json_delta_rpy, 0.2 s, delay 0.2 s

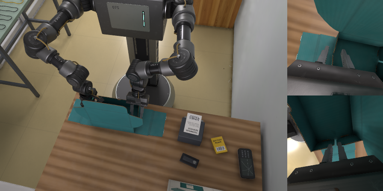R 518 -142 75, 0 4 -100, 100 -2 0, 18. L 528 105 91, 50 -2 -87, -2 -100 0, 40. Base. Camera 1083 313 1239, -50 -14 -85, -20 98 -5

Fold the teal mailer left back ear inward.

{"right": {"grip": 0.17}, "left": {"position": {"x": -2.0, "y": 1.3, "z": -24.6}, "rotation": {"roll": 0.1, "pitch": 0.0, "yaw": 0.4}}}
